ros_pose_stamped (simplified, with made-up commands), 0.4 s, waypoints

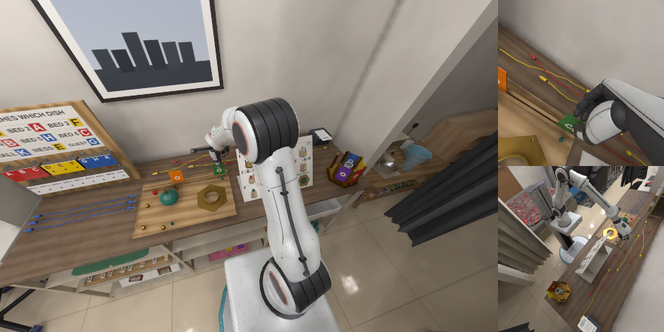R 691 141 901, -6 0 -100, 100 -1 -6, 15, tips 21 48 177, 33 85 178, 9 85 178, -14 57 94, -30 56 84. Base. Head -15 48. Camera 18 137 1596, 65 -17 -74, -26 -97 0
pose: {position: {x: 0.6911, y: 0.1408, z: 0.9006}, orientation: {x: -0.710, y: -0.704, z: 0.022, w: 0.024}}
gripper: {position: 0.0155}
thumb: {thumb_x: 0.0214, thumb_y: 0.0484, thumb_z: 0.1765}
index: {index_x: 0.0335, index_y: 0.0850, index_z: 0.1778}
middle: {middle_x: 0.0087, middle_y: 0.0854, middle_z: 0.1776}
ring: {ring_x: -0.0142, ring_y: 0.0573, ring_z: 0.0936}
little: {little_x: -0.0302, little_y: 0.0555, little_z: 0.0843}
base: {forward: 0.0000, left: 0.0000, turn_left: 0.000}
head: {pan: -0.260, tilt: 0.837}

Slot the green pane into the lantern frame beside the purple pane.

pose: {position: {x: 0.6908, y: 0.1403, z: 0.8924}, orientation: {x: -0.710, y: -0.703, z: 0.020, w: 0.023}}
gripper: {position: 0.0036}
thumb: {thumb_x: 0.0215, thumb_y: 0.0548, thumb_z: 0.1765}
index: {index_x: 0.0335, index_y: 0.0788, index_z: 0.1778}
middle: {middle_x: 0.0087, middle_y: 0.0790, middle_z: 0.1776}
ring: {ring_x: -0.0143, ring_y: 0.0574, ring_z: 0.0935}
little: {little_x: -0.0299, little_y: 0.0557, little_z: 0.0840}
head: {pan: -0.261, tilt: 0.837}
